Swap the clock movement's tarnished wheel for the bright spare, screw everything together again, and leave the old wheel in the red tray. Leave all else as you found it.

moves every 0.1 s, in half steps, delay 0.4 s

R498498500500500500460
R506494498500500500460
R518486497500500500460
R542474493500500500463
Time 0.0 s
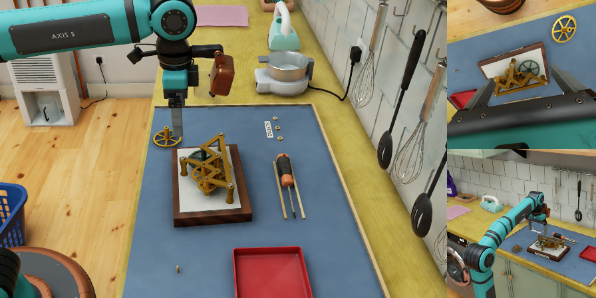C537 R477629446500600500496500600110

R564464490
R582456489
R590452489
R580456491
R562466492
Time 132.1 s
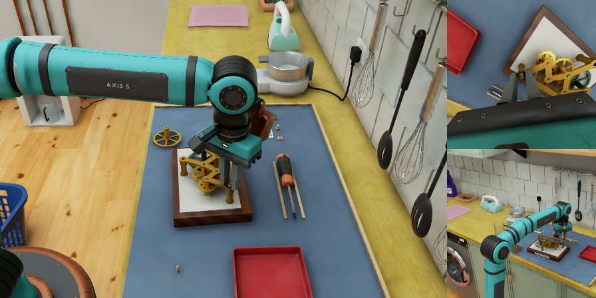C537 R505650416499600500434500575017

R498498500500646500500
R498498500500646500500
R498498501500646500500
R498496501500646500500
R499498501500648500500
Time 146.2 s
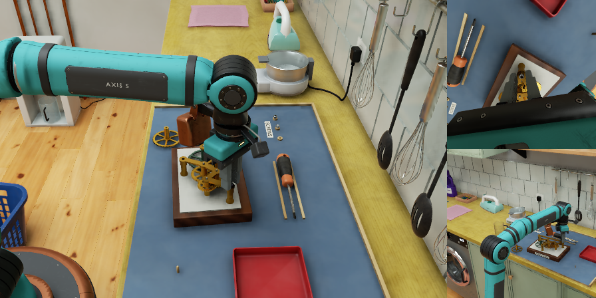C537 R505650416500600500420500440018

R498498500500640498500
R498496500500640500500
R498496501500638500500
R498496501500638500500
R497498500500638500500
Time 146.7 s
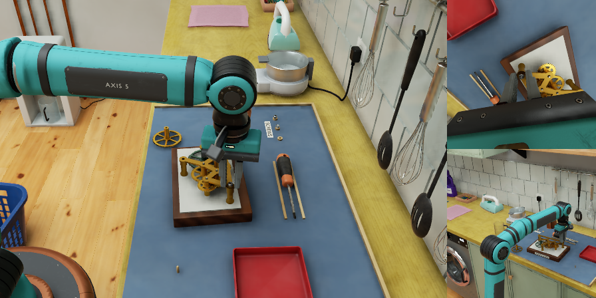C537 R505650416500600500406500534018

R497498500500638500500
R497498501500638500500
R498498501498638500500
R498498500498640500500
R498498500498640500500
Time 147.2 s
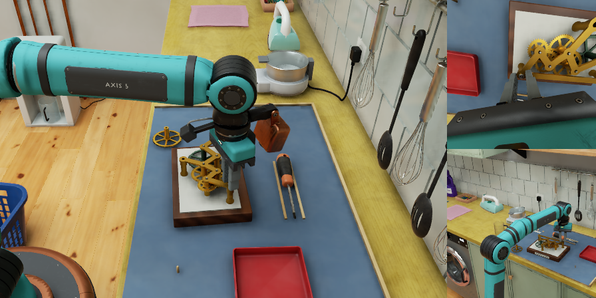C537 R505650416500600501476499597018

R498498501500640500500
R498496501500638500500
R497496500500638500500
R497496500500638500500
R498498499500638500500
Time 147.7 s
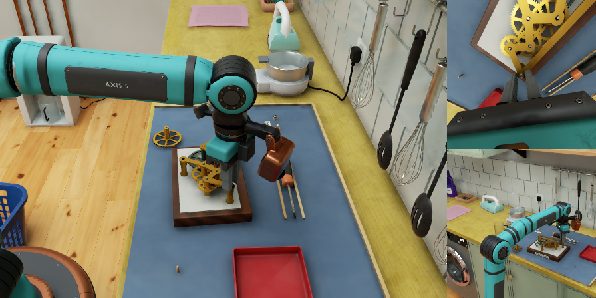C537 R505650416500600500568500573018

R498498500500638500500
R498498500500638500500
R498498500500640500500
R498498501500640500500
R498498501500616500500
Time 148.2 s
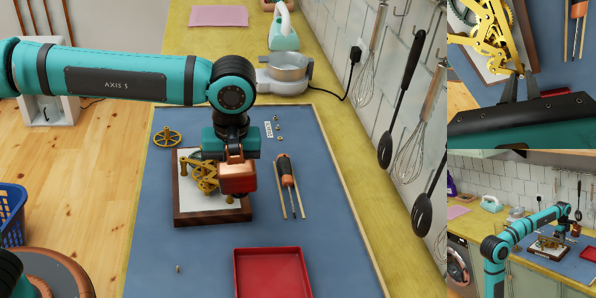C537 R505650416500600500599500484018

R499498501500572500500
hold
hold
hold
hold
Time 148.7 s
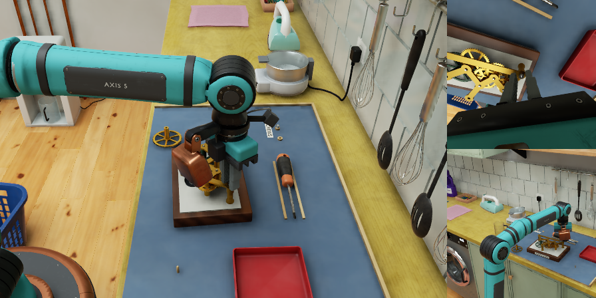C537 R505650416501600500550500414018

R498498499500500500490
hold
hold
R497498501
R497498501500478500500
R497496501500436500497
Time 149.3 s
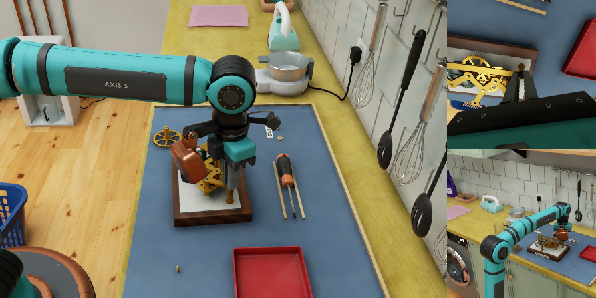C537 R505650416500600500547500412010

R497496501500396500497
R497496501500372500497
R497498500500366500497
R497498500500364500497
R498498501500364500497
R498496500500364500497
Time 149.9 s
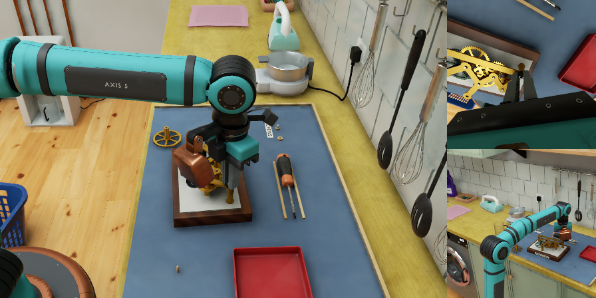C537 R505650416500600500576500434010

R498496500500364498497
R498496500500364498497
R498496499501364498497
R497496501500364500497
R499496501500364500497
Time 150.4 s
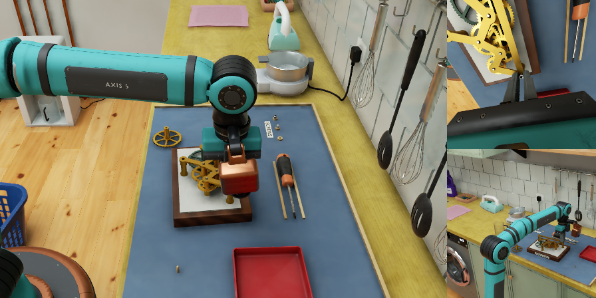C537 R505650416499600500597500525010

R498498501500364500497
R498498501500364500497
R498498501500364500497
R498496500500364498497
R498496500502364498497
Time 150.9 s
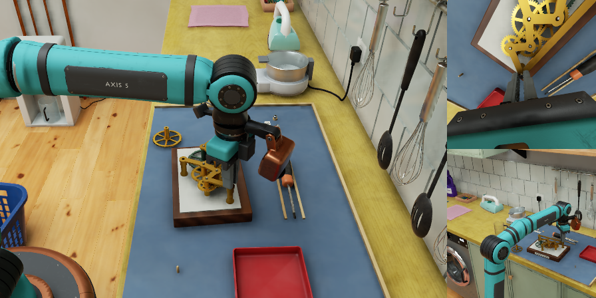C537 R505650416500600500534500594010

R498496499503364499500
R498496499502364501497
R497498500500364500497
R497496500500364500497
R498498501500364500497
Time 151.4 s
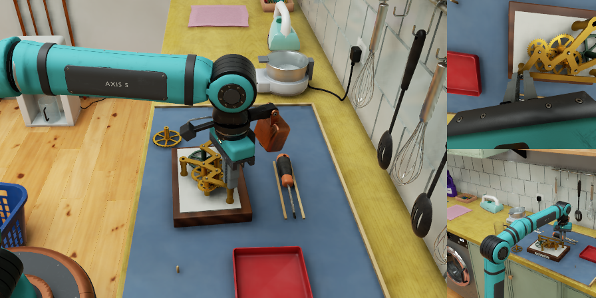C537 R505650416500600500442500581010

R498496501500364500497
R498498500500364500497
R498496500500364500497
R498496499500388500497
R499498502500428500497
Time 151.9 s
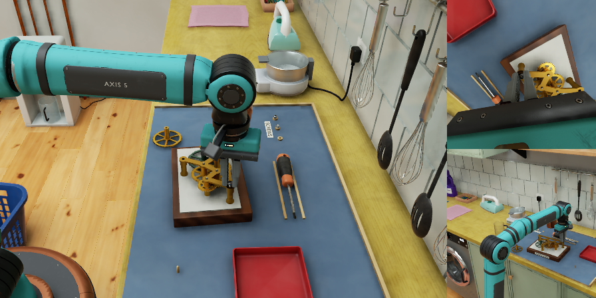C537 R505649416500600500400500498010

R499498502
hold
hold
hold
R497486500
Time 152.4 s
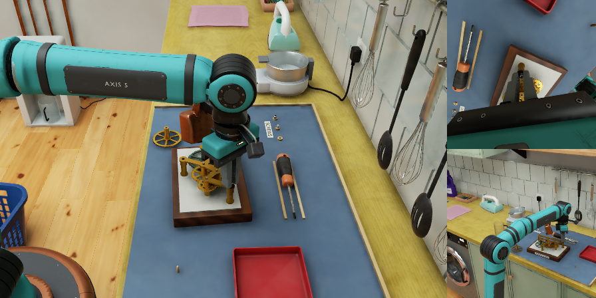C537 R505649416500600501431500428010

R500474503500504500500
R508462520500518500500
R520458544500538500500
R537468575500564500500
R550478600500586500500
R556490615500600500500
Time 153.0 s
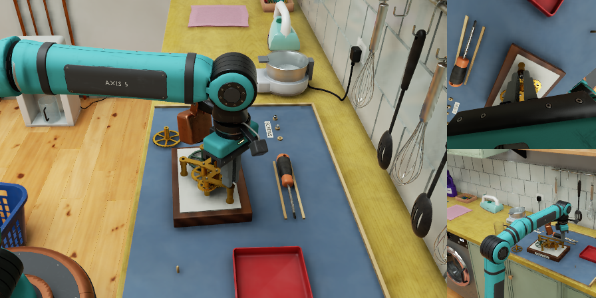C537 R505647416500600500431500427010

R560496621500604500500
R559498624501606498500
R561498624500606498500
R560498622500606498500
R559498623502606498497
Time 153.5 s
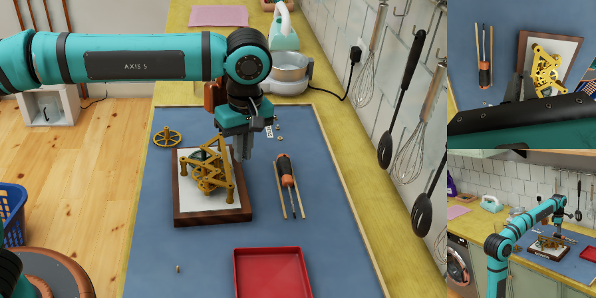C537 R513642433499600500404499471010

R560498621502606500497
R560498620502606499497
R559504618502604499500
R554516613500600500500
R545540594501582499500
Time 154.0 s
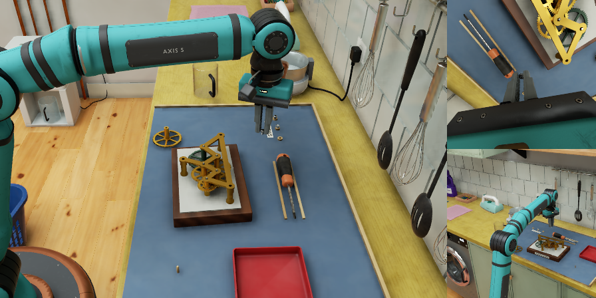C537 R526642458500600500410500545010

R532566567500560500500
R517590538501534498500
R507598516
R501586503501506498500
R498566499
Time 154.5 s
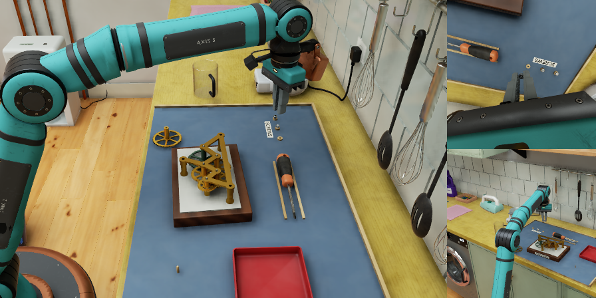C537 R538646481500600500459500591010

R499538497
hold
hold
hold
hold
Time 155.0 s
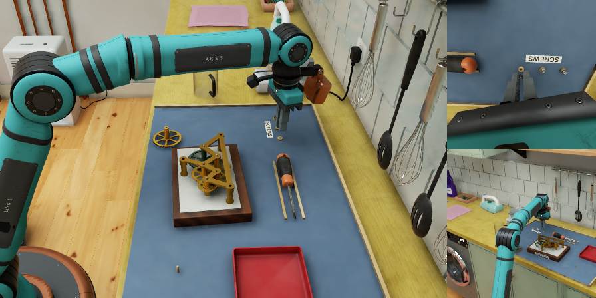C537 R540664485500600500470500595010

hold
hold
R497496497
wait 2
R499502497
R499508497
R499510497
R497508497
R499504497
R499502497
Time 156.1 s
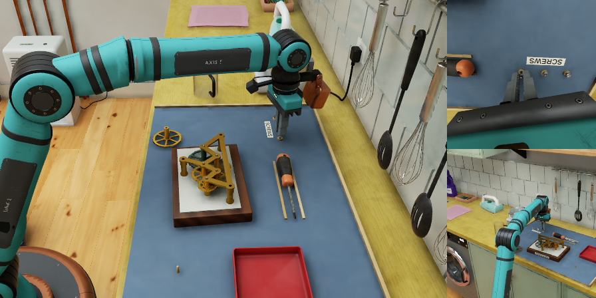C537 R539665484500600500470500595010

hold
R498500499
R496502499
R496504499
hold
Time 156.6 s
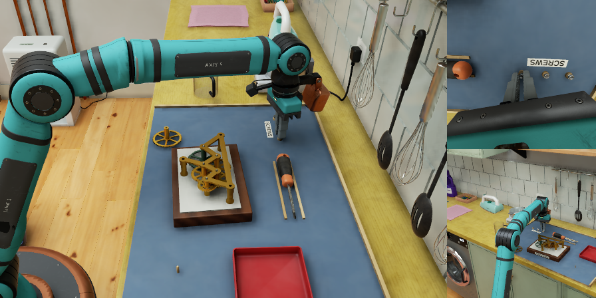C537 R540667484500600500470500595010

hold
R499498497
hold
hold
R499498497500500500508
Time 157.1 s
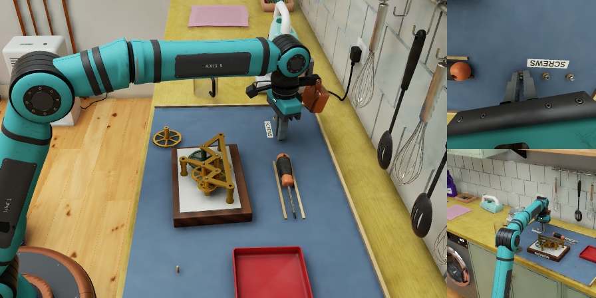C537 R539668484500600500470500595010

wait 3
R496486499
R496466499
R496436499
R499404497
R489388488500496500500
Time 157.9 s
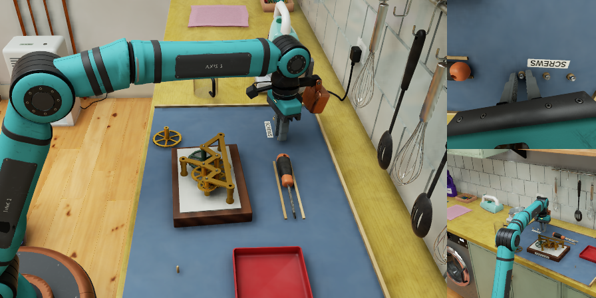C537 R540669484500600500470500595018

R475388473500492500500
R451410449500486500500
R428440425500478500500
R412470409500474500500
R402486399500470500500
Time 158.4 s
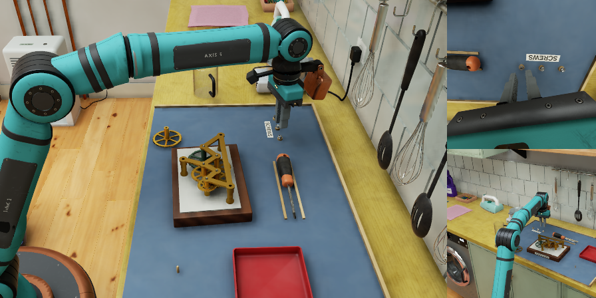C537 R539654484500600500469500595018

R399494398500470500500
R399498397500468500500
R398498398500468500500
R401498397500470500500
R402498399500470500500
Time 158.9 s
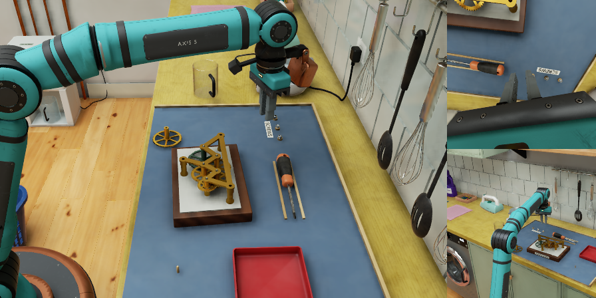C537 R524644468500600500454500589018

R405502404500472500500
R417508418499476502500
R438514440499482501500
R465516464
R483512483
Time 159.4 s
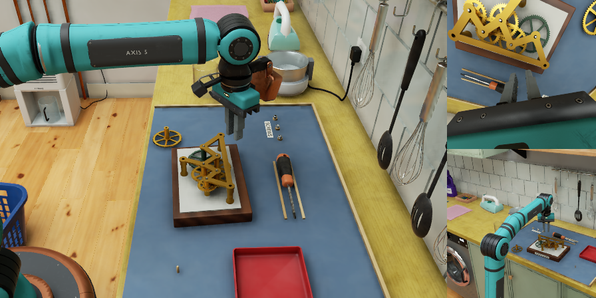C537 R503644447501600501435500576018

R493504493500498500500
hold
hold
R499498501
hold
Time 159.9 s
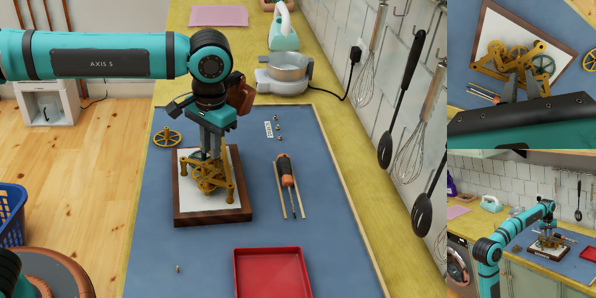C537 R494647437500600500428500569018

hold
R499498501
R497498503
hold
hold
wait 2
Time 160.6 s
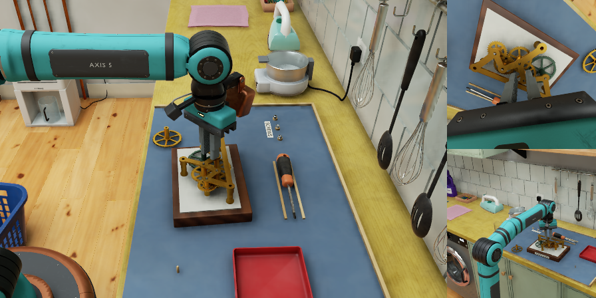C537 R494647437500600500428500569018

R500508500
R499518499
R499524499
R497522500
R497514500
hold
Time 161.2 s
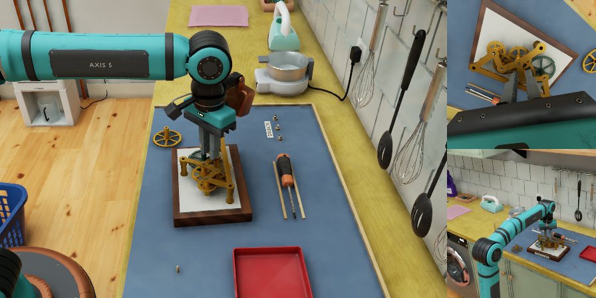C537 R494649438500600500428500569018

hold
hold
hold
hold
R499496499
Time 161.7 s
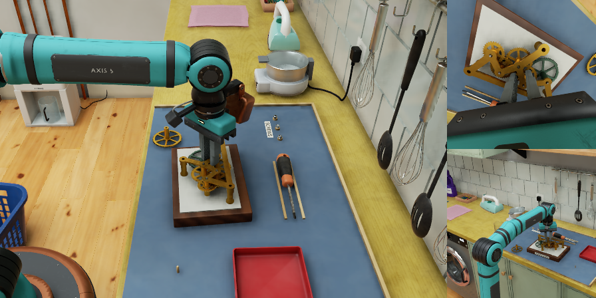C537 R494652437500600500428500569018

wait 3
R497498500500500500493
hold
R497498500500500500496
hold
R497496500500500500496
R499490499
R497482500
R497470506500496500500
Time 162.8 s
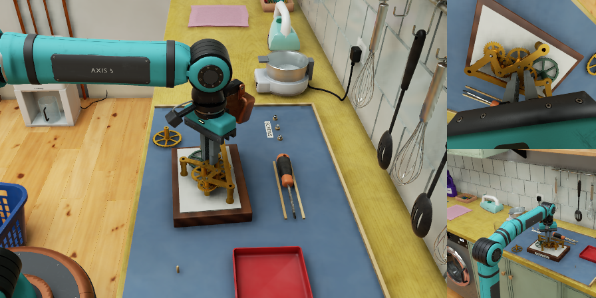C537 R494652437500600500428500569012

R497462517500490500500
R496462548500474500500
R495466583500458500500
R494476613500444500500
R493486630500436500500
R492494635500432500500
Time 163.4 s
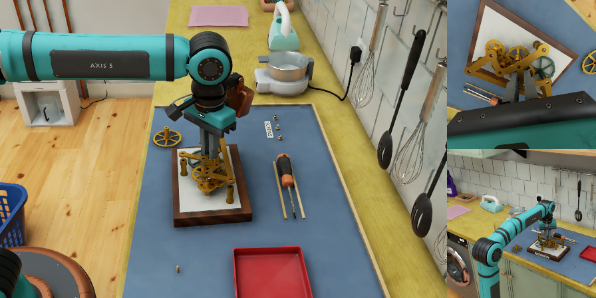C537 R493647440500600500424500565012

R494498638502430499500
R493504636502430499500
R492514629502434499500
R494540605502446500500
R496566577502460500500
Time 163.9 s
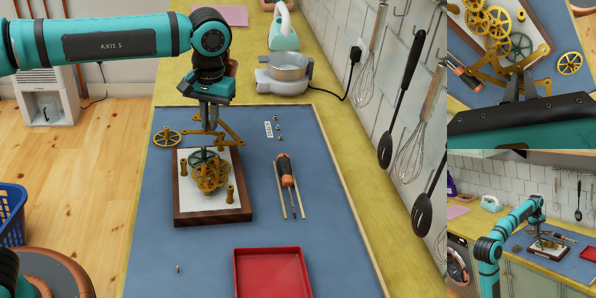C537 R493644462500600499405500531012

R498590544502476500500
R497598520
R498588504
R496568498500500500500
R498538498
